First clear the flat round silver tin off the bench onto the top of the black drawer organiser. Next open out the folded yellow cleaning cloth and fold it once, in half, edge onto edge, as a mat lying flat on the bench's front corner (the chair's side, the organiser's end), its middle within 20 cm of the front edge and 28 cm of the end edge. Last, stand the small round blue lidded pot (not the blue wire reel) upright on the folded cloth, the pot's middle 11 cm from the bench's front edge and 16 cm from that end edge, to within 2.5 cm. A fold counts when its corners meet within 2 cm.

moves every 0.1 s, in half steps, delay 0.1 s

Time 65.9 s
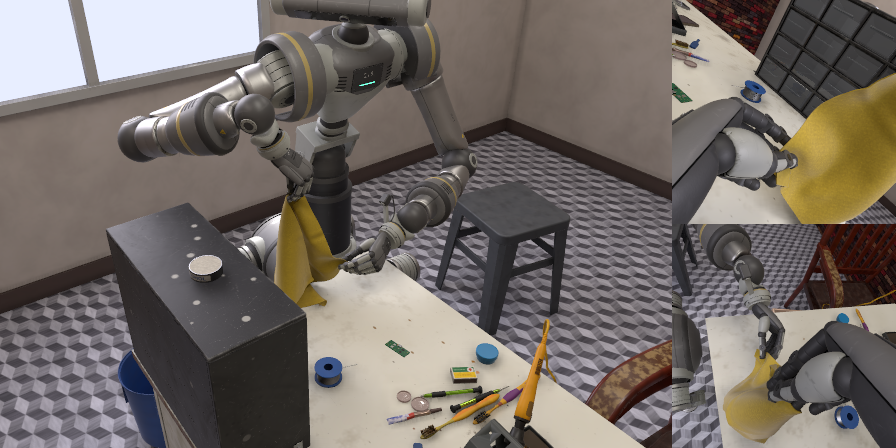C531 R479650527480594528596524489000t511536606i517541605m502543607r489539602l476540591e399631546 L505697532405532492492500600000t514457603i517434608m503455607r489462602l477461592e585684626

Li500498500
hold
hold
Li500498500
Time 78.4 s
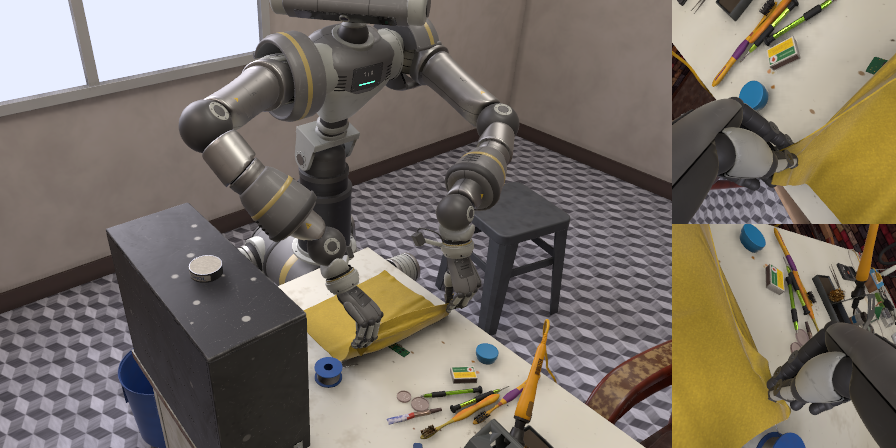C531 R514703474489599491585505448000t511536605i517542605m502543607r489539602l476540591e442607508 L560703504484594531458466584000t514457603i519445608m503455607r489462602l477461592e593635579

L502500499
hold
hold
hold
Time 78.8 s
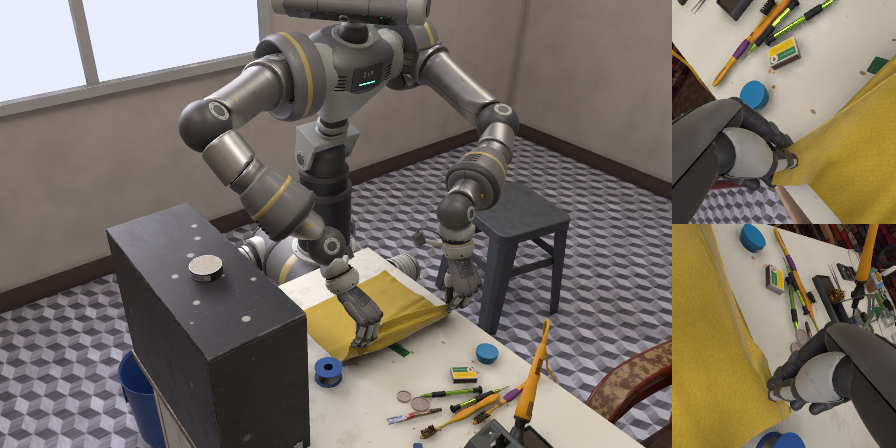C531 R514703475489599491585505448000t512536605i517542605m502543607r489539602l476540591e442607508 L561703504485594531458466584000t514457603i519445608m503455607r489462602l477461592e593635579

R493490506503496503500 L491486513493500498500
R488480516504492505500 L482470524488500493500
R482468524504490507500 L475456536483500490500
R475464530507488508500 L469452542478500490500
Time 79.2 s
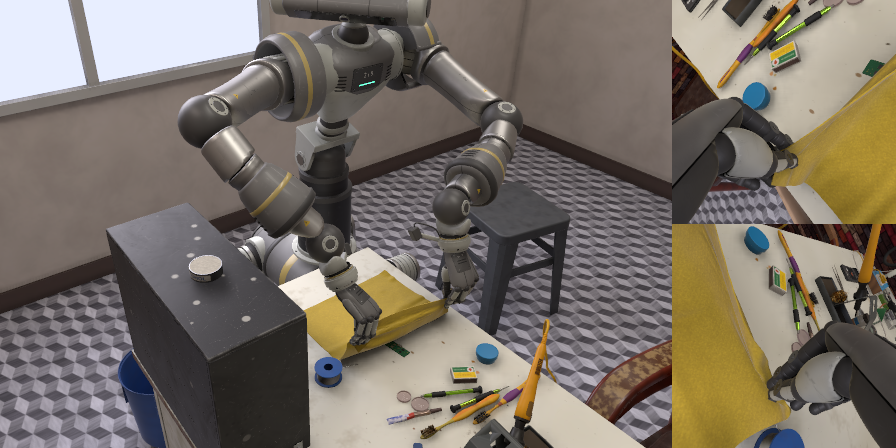C531 R513701476488599492587507451000t512536605i517542605m502543607r489539602l476540591e442604508 L559700506487596526457471586000t514457603i519445608m503455607r489462602l477461592e596634581

R474464533507486510500 L466452547478500488500
R473468537507486510500 L465454550478500488500e524478512
R468476541507486510500 L461462553478500488500e517484508
R467486543507486510500 L459478558478500488500e507496504
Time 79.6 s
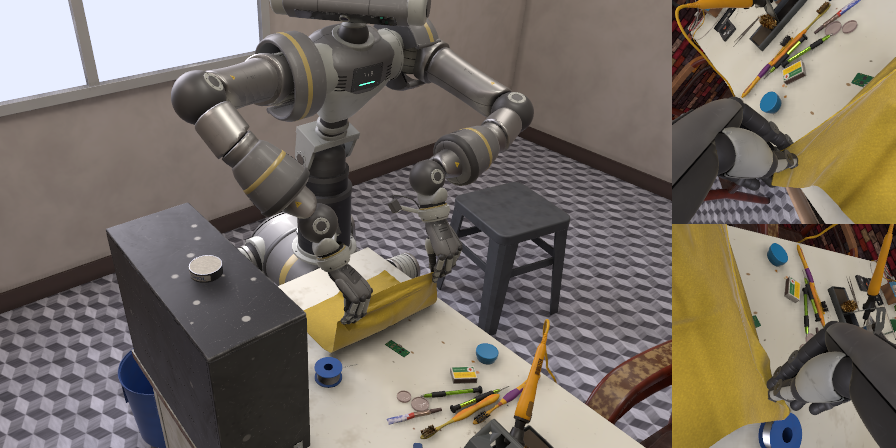C531 R507694483481598496590515460000t512536605i517542605m502543607r489539602l476540591e440593511 L552690515495599510456489589000t514457603i519445608m503455607r489462602l477461592e603630584

R467498545508484512500 L457498558478500488500e498512501
R467512545510484512500 L459516558478500488500e489524497
R468524541509486510500 L460534555478500488500e480536495
R471532537507486510500 L463544550478500488500e473544493
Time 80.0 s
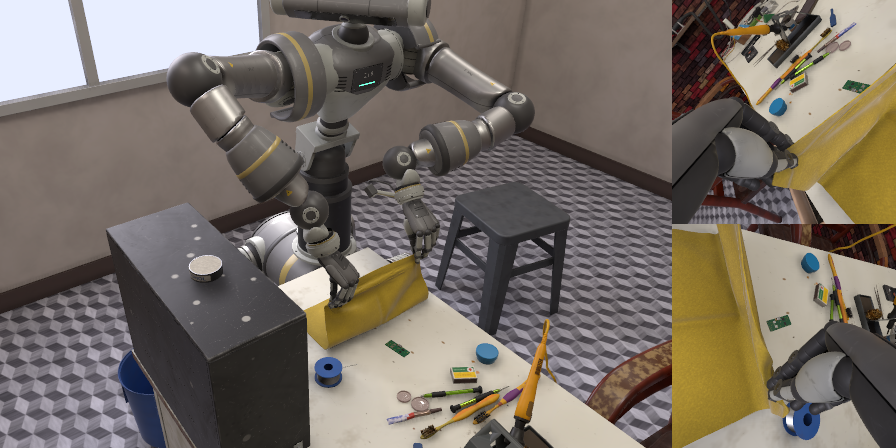C531 R500693493474597499593525471000t512536605i517542605m502543607r489539602l476540591e439587513 L544689527504600493455509589000t515457603i519445608m503455607r489462602l477461592e602632585

R473536535507486510500 L465550545478500490500e469550492
R477538529507488510500 L469550542478500490500e467550493
R482532524506490507500 L473542537481500491500
R487522518504492505500 L479530527486500494500e474544505
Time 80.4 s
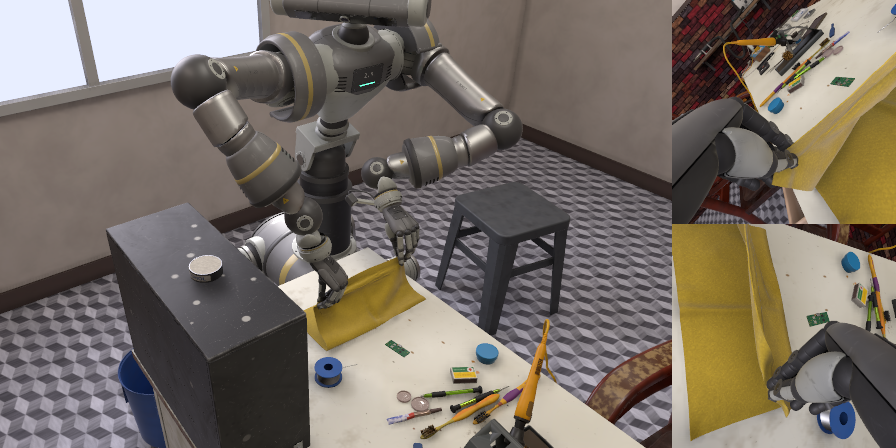C531 R494701501466594501593533483000t512536605i517542605m502543607r489539602l476540591e442589511 L536700538513596474457529586000t515457603i519445608m503456607r489462602l477461592e595644583

R493512510 L490518515493500496500
R499506504501498502500
R500502500
hold
